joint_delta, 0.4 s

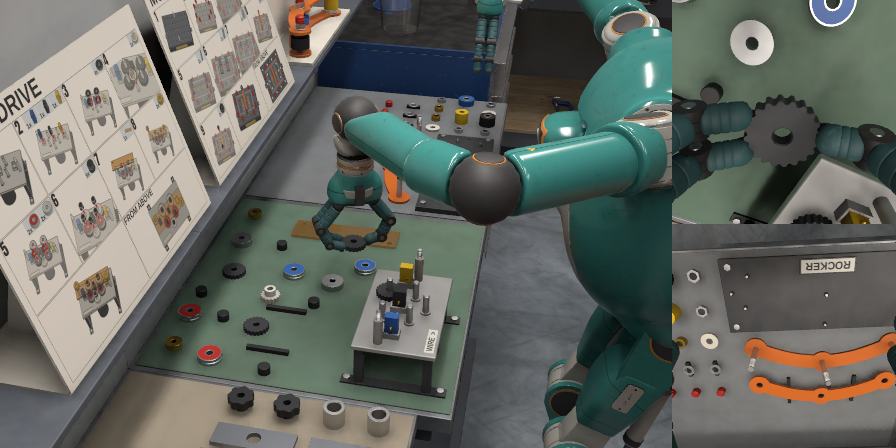R joints 82 92 -37 126 -63 106 150, 321 -296 253, 0 0 -100, -1 100 0, 126, tips 0 -75 146, 12 74 147, -12 74 147. L joints 88 71 -71 101 -85 86 -106, 480 262 102, 0 -1 -100, -91 -42 0, 33, tips 0 26 129, 12 -25 130, -12 -25 130. Torso joints 472. Base. Camera 216 1522 919, 20 -83 -52, -97 -23 0

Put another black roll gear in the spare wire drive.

R500499500500500501500500 L452677533570545498381485t500495498i500504499m500504499 B500500500
